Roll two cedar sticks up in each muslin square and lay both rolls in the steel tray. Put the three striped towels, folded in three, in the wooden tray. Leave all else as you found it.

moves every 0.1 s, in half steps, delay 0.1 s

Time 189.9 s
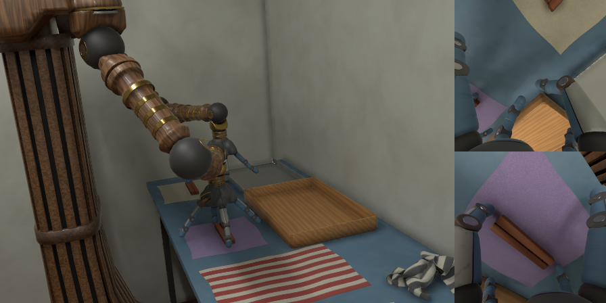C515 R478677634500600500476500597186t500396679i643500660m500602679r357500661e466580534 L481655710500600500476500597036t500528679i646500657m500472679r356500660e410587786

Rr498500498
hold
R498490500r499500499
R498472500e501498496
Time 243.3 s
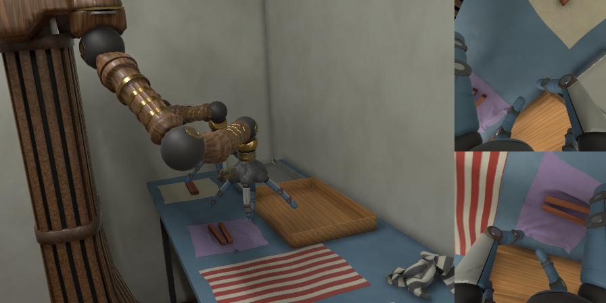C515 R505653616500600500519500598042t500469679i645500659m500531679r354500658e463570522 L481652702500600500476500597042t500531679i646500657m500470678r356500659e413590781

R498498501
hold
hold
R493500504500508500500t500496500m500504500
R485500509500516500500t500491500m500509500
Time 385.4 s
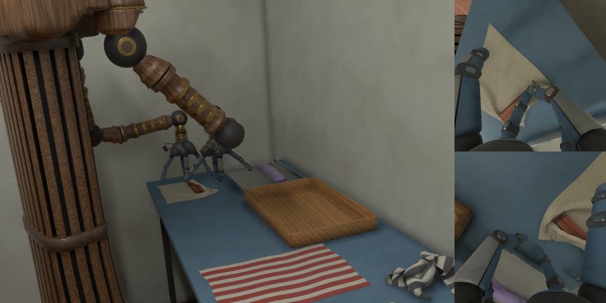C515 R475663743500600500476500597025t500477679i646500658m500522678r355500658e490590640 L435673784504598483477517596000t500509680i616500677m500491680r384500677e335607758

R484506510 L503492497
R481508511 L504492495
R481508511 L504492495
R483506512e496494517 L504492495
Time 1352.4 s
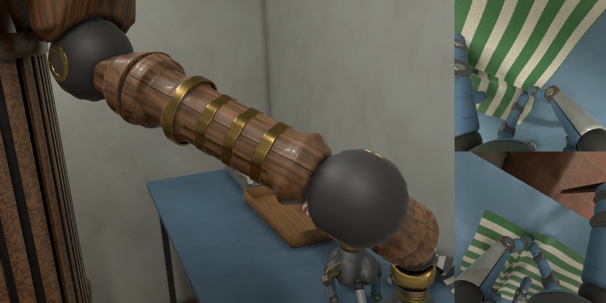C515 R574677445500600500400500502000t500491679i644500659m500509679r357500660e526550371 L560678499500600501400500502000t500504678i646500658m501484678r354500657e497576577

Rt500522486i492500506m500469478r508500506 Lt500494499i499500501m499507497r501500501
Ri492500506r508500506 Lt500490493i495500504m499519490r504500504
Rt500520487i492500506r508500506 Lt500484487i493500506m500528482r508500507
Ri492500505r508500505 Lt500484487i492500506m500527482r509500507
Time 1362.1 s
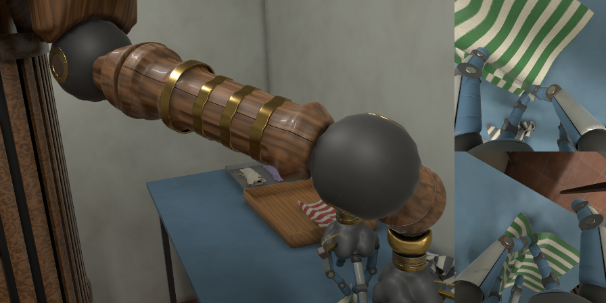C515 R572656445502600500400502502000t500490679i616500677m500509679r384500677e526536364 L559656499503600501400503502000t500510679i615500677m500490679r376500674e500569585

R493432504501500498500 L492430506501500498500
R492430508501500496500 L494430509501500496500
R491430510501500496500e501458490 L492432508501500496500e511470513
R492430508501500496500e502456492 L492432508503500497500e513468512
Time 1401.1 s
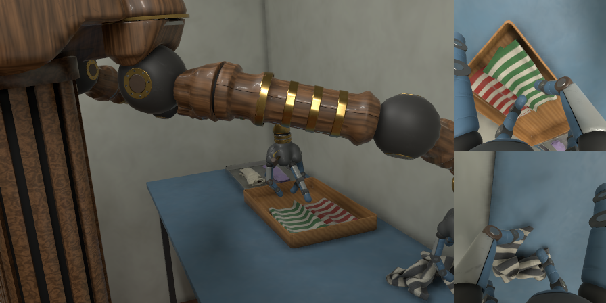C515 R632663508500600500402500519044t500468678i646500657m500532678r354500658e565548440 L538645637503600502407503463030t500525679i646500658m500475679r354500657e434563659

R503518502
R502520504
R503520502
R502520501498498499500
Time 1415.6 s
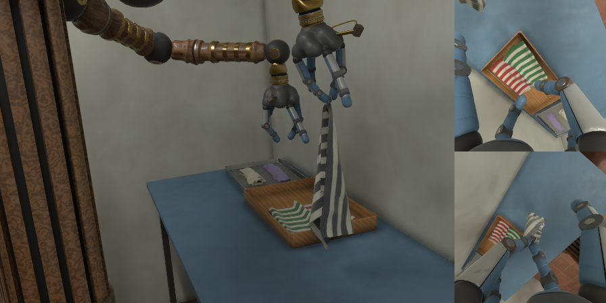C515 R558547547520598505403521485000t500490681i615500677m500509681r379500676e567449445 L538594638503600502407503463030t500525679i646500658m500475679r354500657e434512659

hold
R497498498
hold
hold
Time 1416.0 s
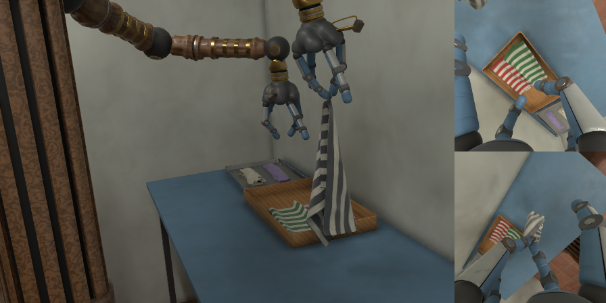C515 R558546547520598505403521485000t500490681i615500677m500509681r379500676e567448445 L538593638503600502407503463030t500525679i646500658m500475679r354500657e435511659

R496496499
hold
hold
hold
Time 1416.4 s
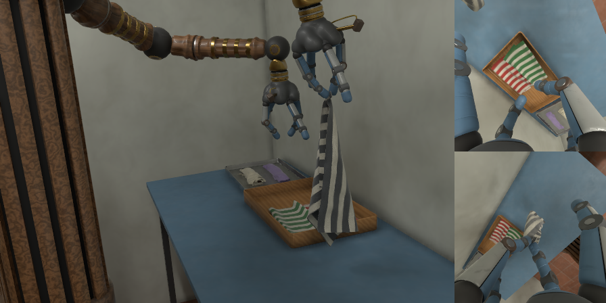C515 R558546547520598505403521485000t500490681i615500677m500509681r379500676e567448445 L538593637503600502407503463030t500525679i646500658m500475679r354500657e434511659

hold
hold
hold
hold
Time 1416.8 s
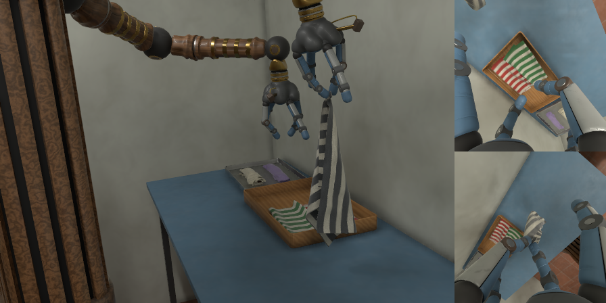C515 R558546547520598505403521485000t500490681i615500677m500509681r379500676e567448445 L538593638503600502407503463030t500525679i646500658m500475679r354500657e434511659

hold
hold
hold
hold
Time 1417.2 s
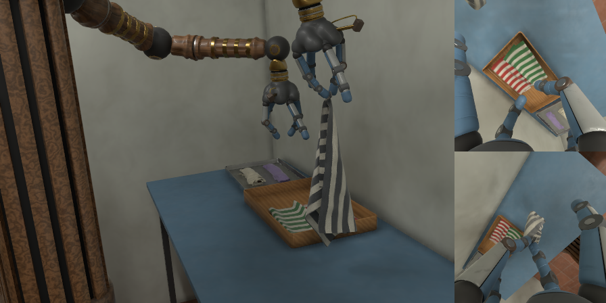C515 R558546547520598505403521485000t500490681i615500677m500509681r379500676e567448445 L538593637503600502407503463030t500525679i646500658m500475679r354500657e434511659

hold
hold
hold
hold
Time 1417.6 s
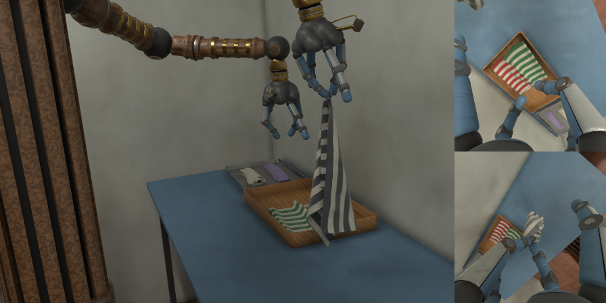C515 R558546547520598505403521485000t500490681i615500677m500509681r379500676e567448445 L538593638503600502407503463030t500525679i646500658m500475679r354500657e434511659

hold
hold
hold
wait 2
L494502491495498497500
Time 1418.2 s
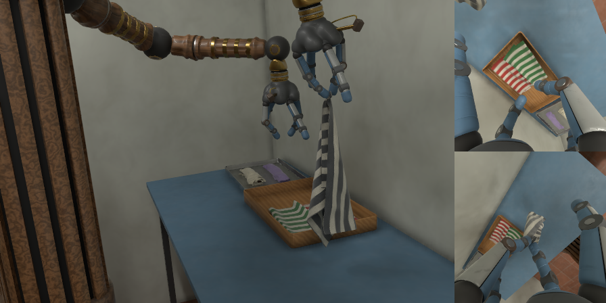C515 R558546547520598505403521485000t500490681i615500677m500509681r379500676e567448445 L538593638503600502407503463030t500525679i646500658m500475679r354500657e434511659

L490506483487498494500
L484510474481496489500
L483512469476496486500
L480516465471496485500
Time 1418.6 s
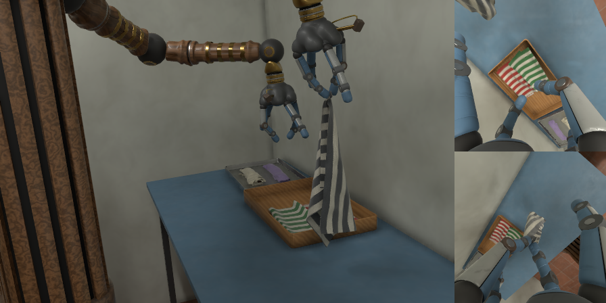C515 R558546547520598505403521485000t500490681i615500677m500509681r379500676e567448445 L536596632510599488408505460030t500525679i646500658m500475679r354500657e426518659

L480518465471494485500
L483518464473494486500e451550486
L484516463473496486500e454548483
L483516464471496485500e453552477
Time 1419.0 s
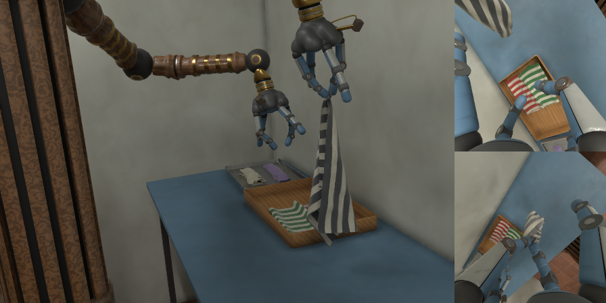C515 R558546547520598505403521485000t500490681i615500677m500509681r379500676e567448445 L533600622523591466411506455030t500525679i646500658m500475679r354500657e414530656

L483518464471494485500
L482518463471494485500
L482518463473494486500
L482518463473496486500
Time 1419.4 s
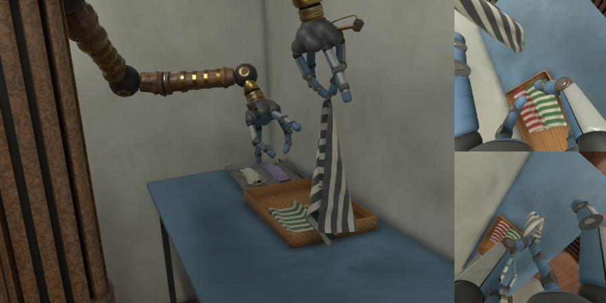C515 R558546547520598505403521485000t500490681i615500677m500509681r379500676e567448445 L530603614533581451413505450030t500525679i646500658m500475679r354500657e402543649

L484518463472496484500
L484518463473494486500
L483518462473494486500e471546451
L482520463473496486500
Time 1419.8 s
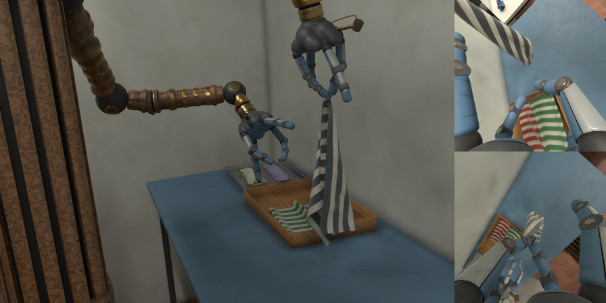C515 R558546547520598505403521485000t500490681i615500677m500509681r379500676e567448445 L527607606543564437416504446030t500525679i646500658m500475679r354500657e393555638

L482520463473496486500
L483518462473494486500
L484518463473494486500
L487516469479496488500
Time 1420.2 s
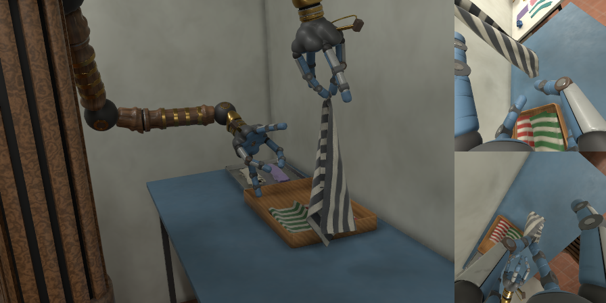C515 R558546547520598505403521485000t500490681i615500677m500509681r379500676e567448446 L524611597552545427419501442030t500525679i646500658m500475679r354500657e386565623

L490512479486498493500
L493504488492500497500
hold
hold
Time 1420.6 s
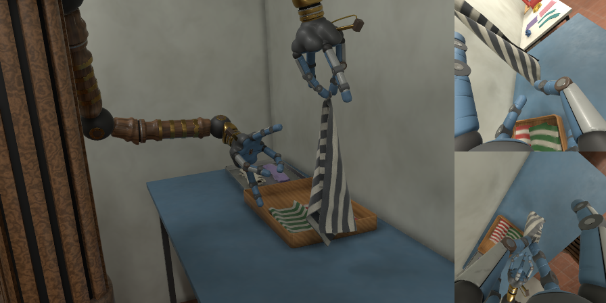C515 R558546547520598505403521485000t500490681i615500677m500509681r379500676e567448446 L523612594555537425419500441030t500525679i646500658m500475679r354500657e386568617

hold
hold
hold
R497498498500504500500
R498498499502510501500
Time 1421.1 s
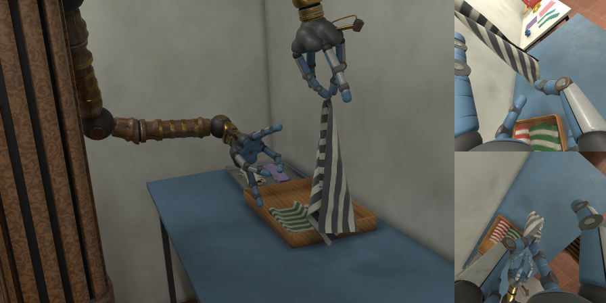C515 R558546547520598505403521485000t500490681i615500677m500509681r379500676e567448446 L523612594554538425419500441030t500525679i646500658m500475679r354500657e386568618

R498498499503516502500
R498498499504518501500
R498498499504520501500
R496498499503522502500
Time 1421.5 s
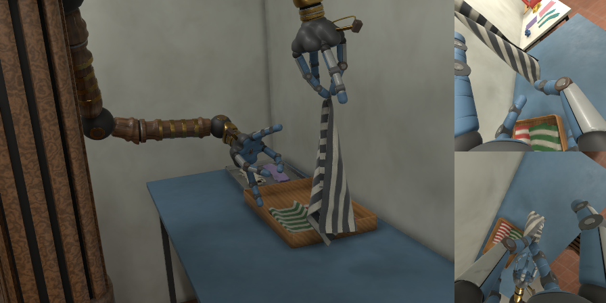C515 R558546547520598505402520498000t500490681i615500677m500509681r379500676e567449445 L523612594554538425419500441030t500525679i646500658m500475679r354500657e386568618

R496498499503522502500
R497498501503520499500
R498498499503520499500
R497498498503520502500
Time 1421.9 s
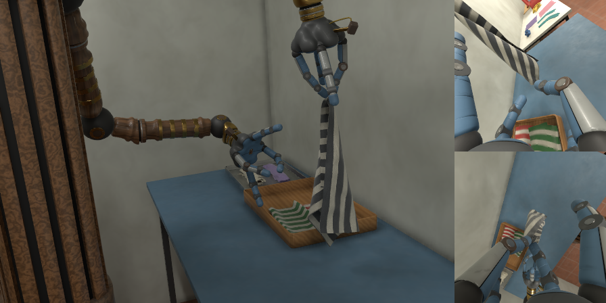C515 R558545547520598504403519515000t500490681i615500677m500509681r379500676e568450445 L523612594554538425419500441030t500525679i646500658m500475679r354500657e386568618

R497500498503520502500e502504501
R498500499504522501500
R497498501504522501500
R496498499503520502500
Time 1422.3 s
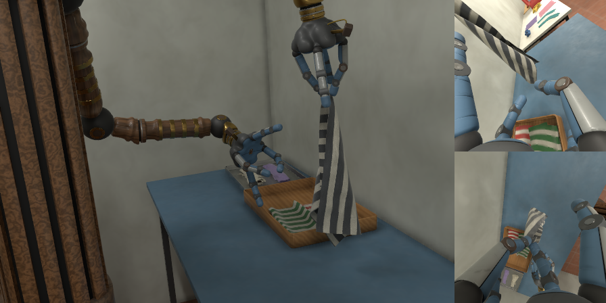C515 R558546547519598504407517532000t500490681i615500677m501509681r379500676e568451445 L523612594554538425419500441030t500525679i646500658m500475679r354500657e386568618

R497498498503520502500
R498498499504520501500
R498498499504520501500e501502503
R497498498503522502500
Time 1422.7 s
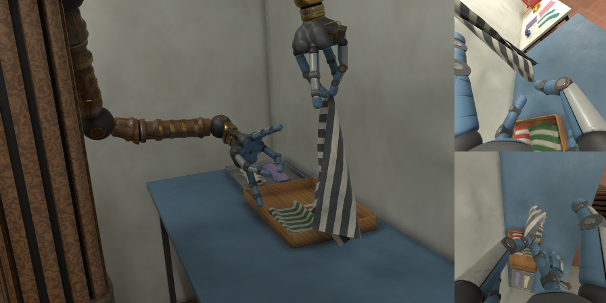C515 R558546547518598504413514547000t500490681i615500677m501509681r379500676e568452445 L523612594554538425419500441030t500525679i646500658m500475679r354500657e386568618

R497498498503522502500
R497498501504520501500
R497498501504520501500
R498498499503520502500
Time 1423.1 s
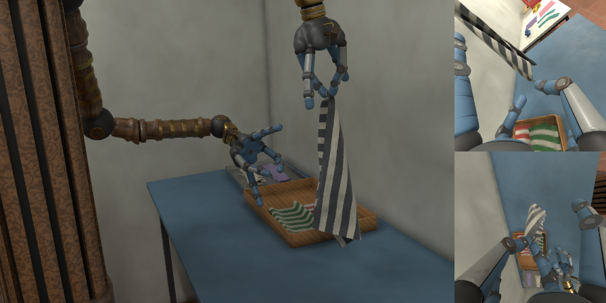C515 R558545547518598504421511561000t500490681i615500677m501509681r379500676e568454444 L523612594554538425419500441030t500525679i646500658m500475679r354500657e386568618

R498500499503520502500
R497500498504520501500
R496498499503518499500
R497496501502512501500e501498506
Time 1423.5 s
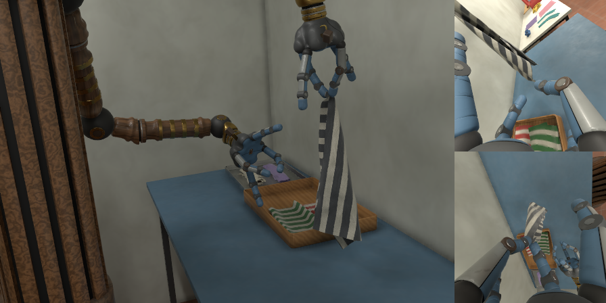C515 R558546547517598504433509574000t500490681i615500677m501509681r379500676e568455444 L523612594554538425419500441030t500525679i646500658m500475679r354500657e386568618

R497498501
hold
hold
hold
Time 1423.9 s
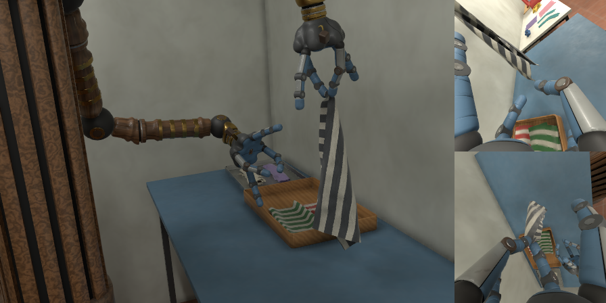C515 R558546547517599504435508575000t500490681i615500677m501509681r379500676e568455444 L523612594554538425419500441030t500525679i646500658m500475679r354500657e386568618

hold
hold
hold
R498498499500502500500
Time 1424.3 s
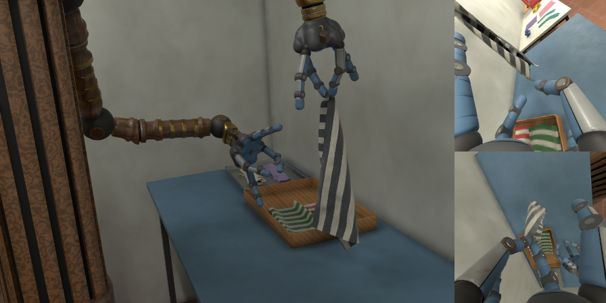C515 R558546547517599504434508575000t500490681i615500677m501509681r379500676e568455444 L523612594554538425419500441030t500525679i646500658m500475679r354500657e386568618

hold
hold
hold
hold
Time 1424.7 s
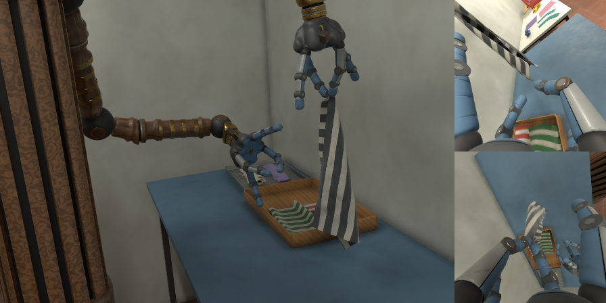C515 R558546547516599504435508576000t500490681i615500677m501509681r379500676e568455444 L523612594554538425419500441030t500525679i646500658m500475679r354500657e386568618

hold
hold
hold
hold
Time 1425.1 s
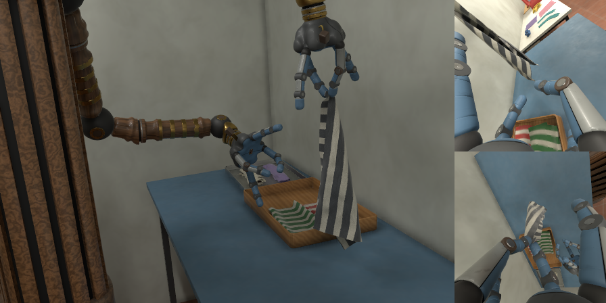C515 R558546547516599504435508576000t500490681i615500677m501509681r379500676e568455444 L523612594554538425419500441030t500525679i646500658m500475679r354500657e386568618

hold
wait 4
R496498499
hold
hold
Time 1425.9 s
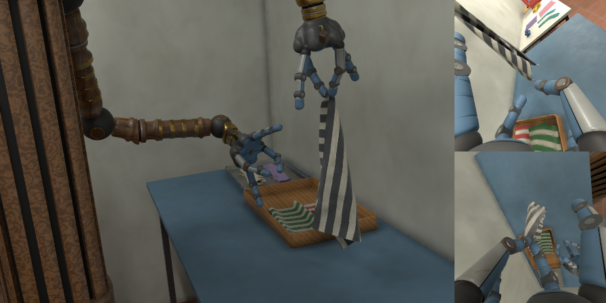C515 R558546547516599504435508576000t500490681i615500677m501509681r379500676e568455444 L523612594554538425419500441030t500525679i646500658m500475679r354500657e386568618

hold
hold
hold
hold
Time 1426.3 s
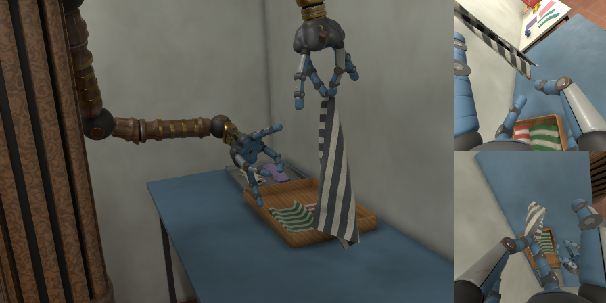C515 R558546547516599504435508576000t500490681i615500677m501509681r379500676e568455444 L523612594554538425419500441030t500525679i646500658m500475679r354500657e386568618

hold
hold
L498498499t500499500
L502492494497500501500t500494500m500505500
L508486488494502501500
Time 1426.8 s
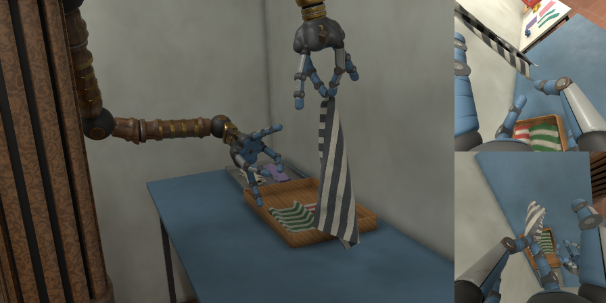C515 R558546547516599504435508576000t500490681i615500677m501509681r379500676e568455444 L523612594554538425419500441029t500524679i646500658m500475679r354500657e386568618

L512478482492502502500t500495500m500505500e523492516
L516472477491502503500t500497498m500504498r501500501e526492515
L517470475489504505500t500493497i495500504m500509496r505500504
L517468475488504504500t500500501i501500500m500501500r500500501
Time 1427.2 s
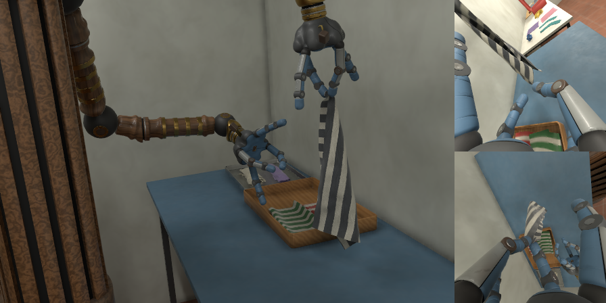C515 R558546547516599504435508576000t500490681i615500677m501509681r379500676e568455444 L527607590552534421418494443016t500517678i646500658m500481678r354500658e391567620

L519468476489504502500t500502502
L519468476489502502500t500503501
L519470476488502504500r499500499
L519470476488504504500
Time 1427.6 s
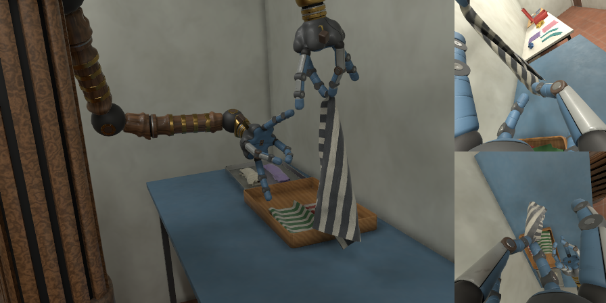C515 R558546547516599504435508576000t500490681i615500677m501509681r379500676e568455444 L531600585549528417417486446016t500518679i646500657m500482678r355500658e396566621

L518474474488504504500
L519476472488502504500e532492507
L521478469488502507500
L521480469489502509500
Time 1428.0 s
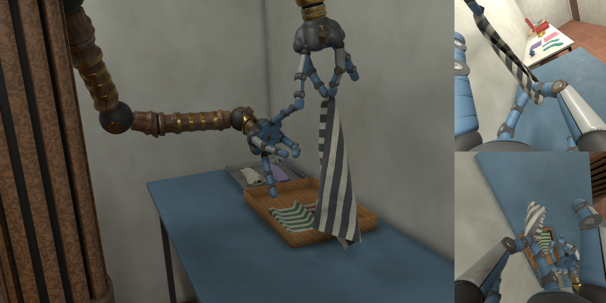C515 R558546547516599504435508576000t500490681i615500677m501509681r379500676e568455444 L536594579545522413416478451016t500518679i646500657m500482678r354500657e403564623

L521484469489502509500
L521484469487500508500
L521486466487500508500
L521488466489502509500
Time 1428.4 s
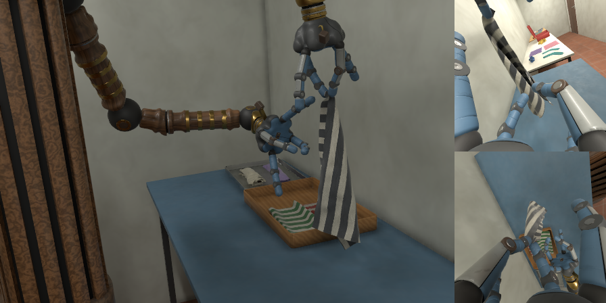C515 R558546547516599504435508576000t500490681i615500677m501509681r379500676e568455444 L542590571542517411417467455016t500518679i646500657m500482678r354500657e410564622

L518488474492502509500e533490505
L510492482494500505500e521492505
L503494492
hold
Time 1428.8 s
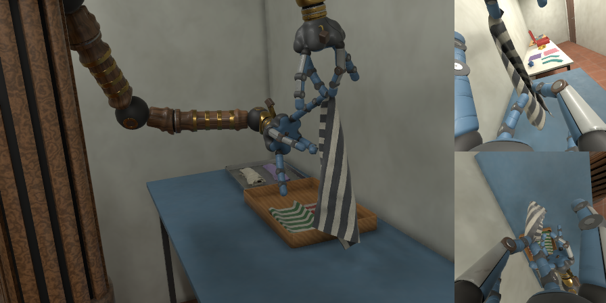C515 R558546547516599504435508576000t500490681i615500677m501509681r379500676e568455444 L546589566540514409419459458016t500518679i646500657m500482678r354500657e414563622

R496498499 L496498499
hold
hold
hold
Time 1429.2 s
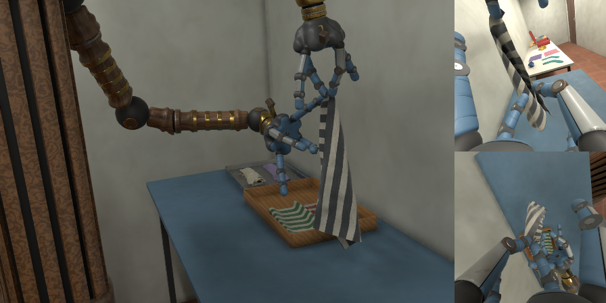C515 R558546547516599504435508576000t500490681i615500677m501509681r379500676e568455444 L546588566540514409419460458016t500518679i646500657m500482678r354500657e414563622

L497500501
L496500502
hold
hold
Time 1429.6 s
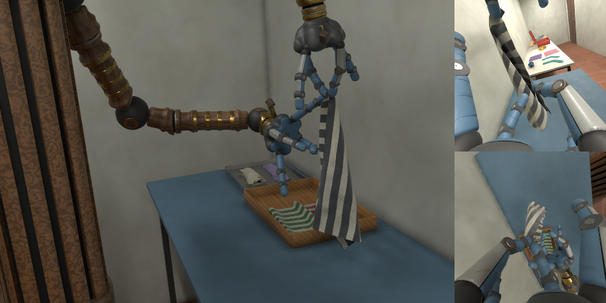C515 R558546547516599504435508576000t500490681i615500677m501509681r379500676e568455444 L546589566540514410419460458016t500518679i646500657m500482678r354500657e414563622

hold
L497496493500498500500
L497494486500494500500
L496492481500492500500
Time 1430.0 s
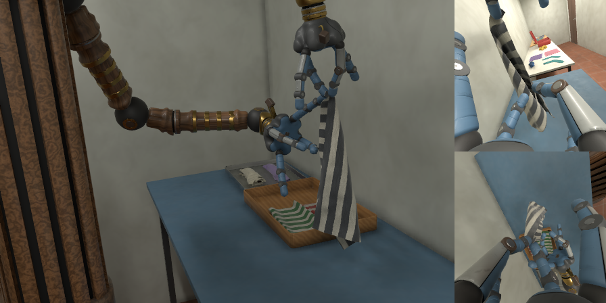C515 R558546547516599504435508576000t500490681i615500677m501509681r379500676e568455444 L546588565542514410420460456016t500518679i646500657m500482678r354500657e412564621

L495488475500490500500
L496488473500490500500
L498488474500490500500
L501490474500490500500
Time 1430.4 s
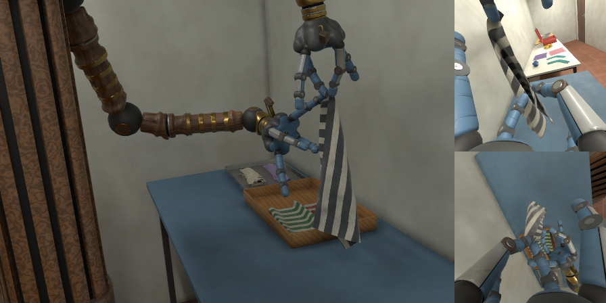C515 R558546546516599504435508576000t500490681i615500677m501509681r379500676e568455444 L546586559549514414424459450016t500518679i646500657m500482678r354500657e407567617

L501492474499490497500
L505494475e503504492
L509496477500498500500
L511498476
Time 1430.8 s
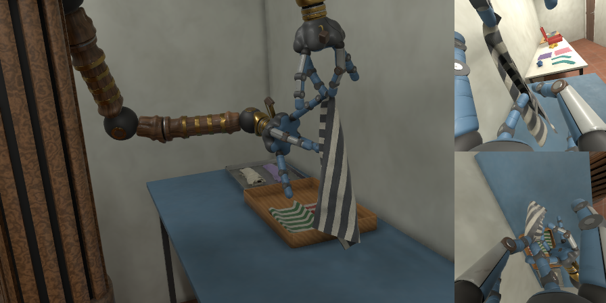C515 R558546546516599504435508576000t500490681i615500677m501509681r379500676e568455444 L548585554553514416426460447016t500518679i646500657m500482678r354500657e407569614

L511498476
L508498481
L503498488
hold
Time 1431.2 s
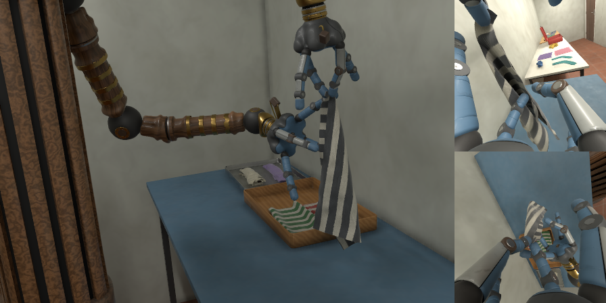C515 R558546546516599504435508576000t500490681i615500677m501509681r379500676e568455444 L551585549552514416426460447016t500518679i646500657m500482678r354500657e409569613

hold
L497498501
hold
hold
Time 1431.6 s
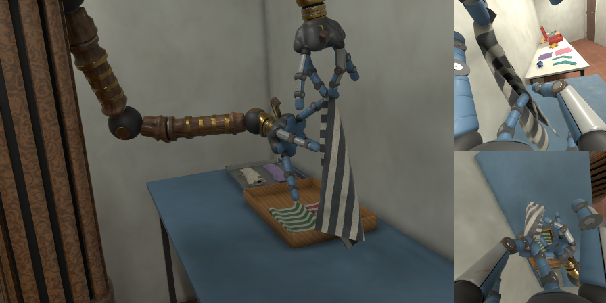C515 R558546546516599504435508576000t500490681i615500677m501509681r379500676e568455444 L551585549553514416426460447016t500518679i646500657m500482678r354500657e410569613

hold
hold
hold
hold
